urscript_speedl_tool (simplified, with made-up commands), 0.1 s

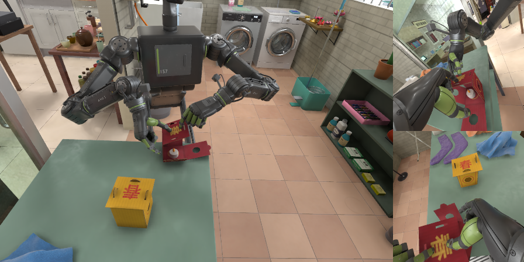R -91 510 549, 74 67 7, -32 44 -83, 51, tips 15 1 125, 15 92 125, 6 43 74, -10 40 66, -21 39 60. L 7 489 617, -33 94 -6, 83 32 46, 51, tips 15 -1 125, 15 -91 126, 6 -43 75, -10 -40 66, -21 -39 59. Base. Camera 619, 4 64 77, 100 -6 0

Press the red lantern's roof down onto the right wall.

right: speedl(in_tool([0.000, 0.000, 0.000, 0.00, 0.00, 0.00]), a=5)
right: rq_move(119)
right: set_thumb([0.000, 0.000, 0.000])
right: set_index([0.000, 0.000, 0.000])
right: set_middle([0.000, 0.000, 0.000])
right: set_ring([0.000, 0.000, 0.000])
right: set_little([0.000, 0.000, 0.000])
left: speedl(in_tool([0.001, -0.001, -0.042, 0.10, -0.03, -0.09]), a=5)
left: rq_move(124)
left: set_thumb([0.000, 0.000, 0.000])
left: set_index([-0.002, -0.011, -0.001])
left: set_middle([0.000, 0.000, 0.000])
left: set_ring([0.000, 0.000, 0.000])
left: set_little([0.000, 0.000, 0.000])
set_base([0.000, 0.000, 0.00])
